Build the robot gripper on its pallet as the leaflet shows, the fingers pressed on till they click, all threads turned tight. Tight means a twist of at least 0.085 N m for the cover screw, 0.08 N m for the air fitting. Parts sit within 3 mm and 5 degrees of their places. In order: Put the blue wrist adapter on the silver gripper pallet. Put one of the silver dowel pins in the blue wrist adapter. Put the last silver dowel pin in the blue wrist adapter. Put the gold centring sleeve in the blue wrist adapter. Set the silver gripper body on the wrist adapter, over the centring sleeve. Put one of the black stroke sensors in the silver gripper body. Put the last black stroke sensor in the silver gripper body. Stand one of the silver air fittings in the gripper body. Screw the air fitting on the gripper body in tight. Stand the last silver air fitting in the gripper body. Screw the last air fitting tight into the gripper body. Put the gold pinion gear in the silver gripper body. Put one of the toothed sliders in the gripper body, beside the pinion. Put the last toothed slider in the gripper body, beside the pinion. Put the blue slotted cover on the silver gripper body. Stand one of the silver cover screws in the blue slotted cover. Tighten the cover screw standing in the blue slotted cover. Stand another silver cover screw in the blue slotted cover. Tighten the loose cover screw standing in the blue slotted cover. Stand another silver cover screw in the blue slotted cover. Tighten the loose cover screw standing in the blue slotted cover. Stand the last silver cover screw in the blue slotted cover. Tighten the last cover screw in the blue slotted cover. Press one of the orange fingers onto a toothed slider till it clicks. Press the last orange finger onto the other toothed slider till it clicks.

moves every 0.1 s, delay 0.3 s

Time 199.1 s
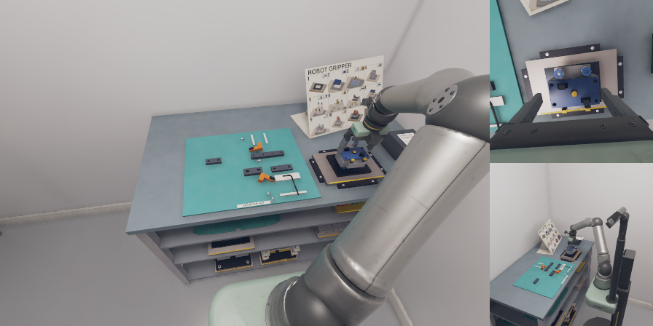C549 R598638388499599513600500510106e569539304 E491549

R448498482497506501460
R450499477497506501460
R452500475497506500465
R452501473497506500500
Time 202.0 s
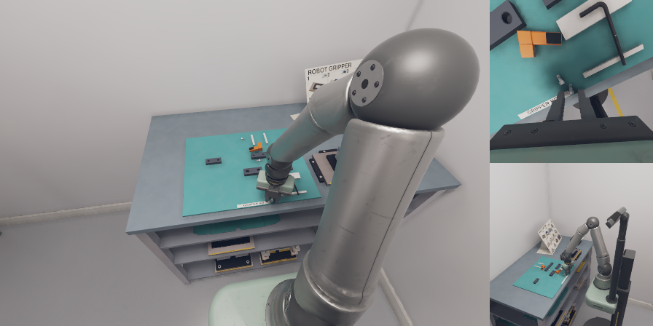C549 R522662345500600499597500475024e539527299 E491549

R500500500500500500476
hold
hold
hold
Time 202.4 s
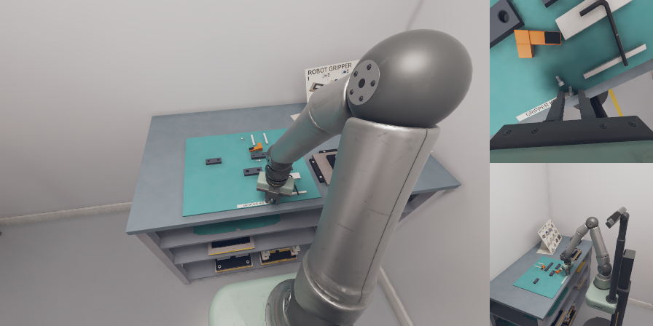C549 R522662345500600499597500475024e539528299 E491549

R500497500
R500492500
R500487500
R500485500
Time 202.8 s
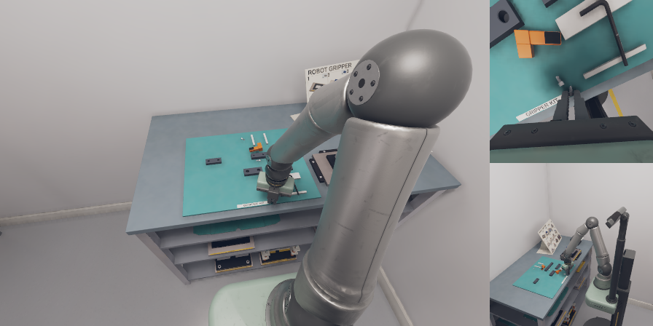C549 R522661345500600499597500475009e538527298 E491549

R500488500
hold
R500499500
hold
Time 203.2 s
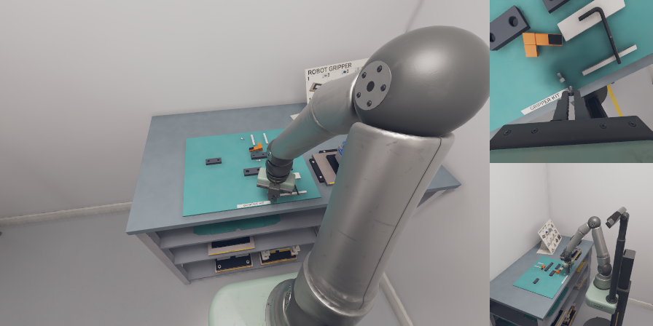C549 R522656345500600499597500475009e538525293 E491549

hold
R501486501499496497500
R503471502496492493500
R507462503493486488500
R514459507490481484500
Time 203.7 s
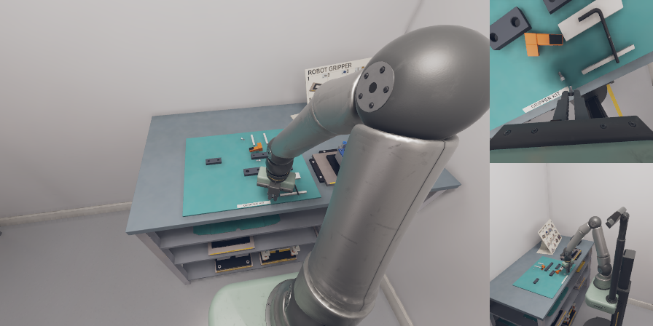C549 R522655344501600499597499475009e537524291 E491549

R523461512487479483500
R532467516485479483500
R540476521484479483500
R544483522482479483500
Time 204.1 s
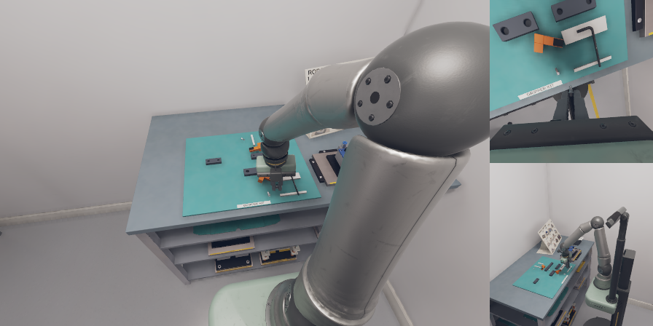C549 R527638347521597490598479500009e534523287 E491549

R546490523480480484500
R547494524479481484500e512519539
R547498524478482485500e513522540
R547500524477483486500
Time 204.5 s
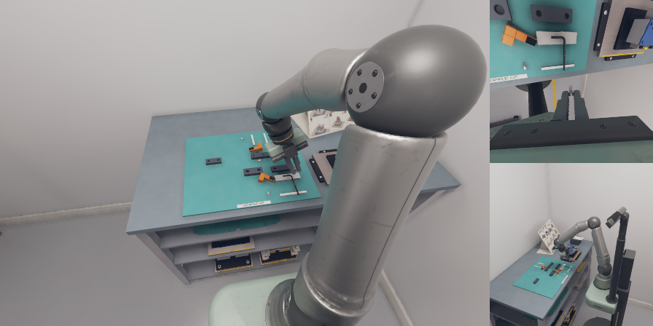C549 R544628356548585477584462537009e537528300 E491549

R547502524475485486500
R547504523474486487500
R546506523474488488500
R544507522475489488500
